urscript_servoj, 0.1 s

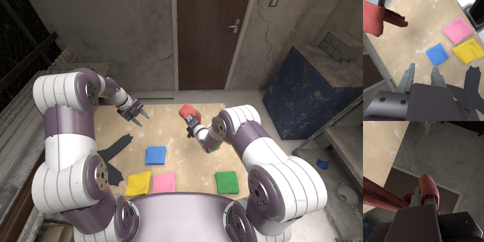R joints -13 13 73 81 -12 -65 -117, 541 -32 1160, 89 40 -22, -3 53 85, 10. L joints 11 17 32 84 29 51 -165, 480 184 1198, 7 -37 -93, -70 64 -31, 40. Torso joints 914. Base. Head 0 52. Camera 18 1 1783, 62 0 -79, 0 -100 0
servoj([-0.2353, 0.2290, 1.2746, 1.4215, -0.2025, -1.1354, -2.0441]) # right
rq_move(228) # right
servoj([0.1919, 0.3014, 0.5544, 1.4704, 0.5099, 0.8874, -2.8811]) # left
rq_move(146) # left
set_torso([0.914])
set_base([0.000, 0.000, 0.0000])
set_head([-0.0008, 0.9060])

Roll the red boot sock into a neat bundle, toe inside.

servoj([-0.2382, 0.2227, 1.2734, 1.4155, -0.2008, -1.1191, -2.1979]) # right
rq_move(255) # right
set_base([0.000, 0.000, 0.0002])
